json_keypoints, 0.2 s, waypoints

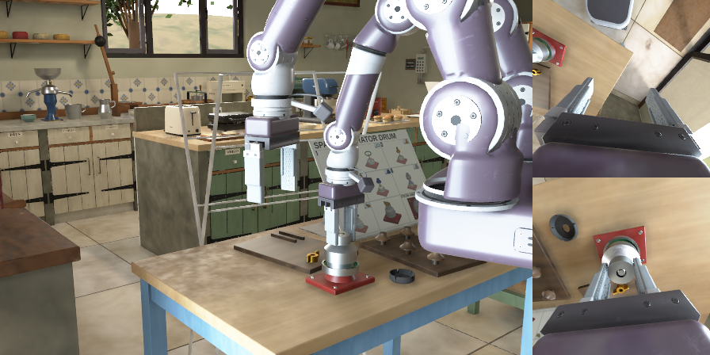R 395 -134 946, -1 0 -100, 33 94 0, 42. L 381 164 1111, 0 0 -100, 0 100 0, 94. Base. Camera -114 940 1315, 54 -82 -20, -84 -55 -1
{"right": {"points": [396.1, -134.0, 1066.2, 385.1, -163.3, 946.3, 405.5, -105.3, 946.0]}, "left": {"points": [380.6, 163.8, 1231.4, 380.5, 220.7, 1111.3, 380.5, 106.7, 1111.4]}, "base": [0.0, 0.0, 0.000]}

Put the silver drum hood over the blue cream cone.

{"right": {"points": [395.9, -133.7, 1058.1, 386.7, -158.3, 938.2, 403.9, -109.6, 938.0]}, "left": {"points": [380.8, 163.6, 1231.3, 380.7, 220.7, 1111.3, 380.6, 106.7, 1111.3]}}
